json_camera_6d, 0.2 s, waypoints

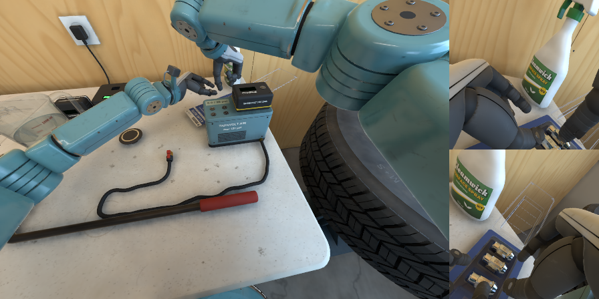R 5 -208 476, -9 49 86, 82 -46 35, 16, tips 15 25 124, 15 68 126, 6 43 74. L -43 -207 509, 87 7 48, 25 79 -56, 13, tips 15 -27 124, 15 -67 126, 7 -43 75. Base. Head -4 52. Camera 352, 0 -62 -79
{"right": {"position": [0.005, -0.208, 0.476], "rotation": [-0.571, -0.737, 0.360, 0.815, -0.461, 0.350], "gripper": 0.016, "thumb": [0.015, 0.025, 0.124], "index": [0.015, 0.068, 0.126], "middle": [0.006, 0.043, 0.074]}, "left": {"position": [-0.043, -0.207, 0.509], "rotation": [0.420, -0.609, -0.672, 0.249, 0.790, -0.560], "gripper": 0.013, "thumb": [0.015, -0.027, 0.124], "index": [0.015, -0.067, 0.126], "middle": [0.007, -0.043, 0.075]}, "base": [0.000, 0.000, 0.000], "head": [-0.069, 0.907]}

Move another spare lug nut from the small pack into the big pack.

{"right": {"position": [0.003, -0.186, 0.509], "rotation": [-0.555, -0.748, 0.363, 0.826, -0.443, 0.349], "gripper": 0.016, "thumb": [0.015, 0.025, 0.124], "index": [0.015, 0.069, 0.126], "middle": [0.006, 0.044, 0.074]}, "left": {"position": [-0.040, -0.213, 0.543], "rotation": [0.421, -0.603, -0.677, 0.250, 0.795, -0.552], "gripper": 0.015, "thumb": [0.015, -0.027, 0.124], "index": [0.015, -0.067, 0.126], "middle": [0.007, -0.043, 0.075]}, "base": [0.000, 0.000, 0.000], "head": [-0.069, 0.907]}
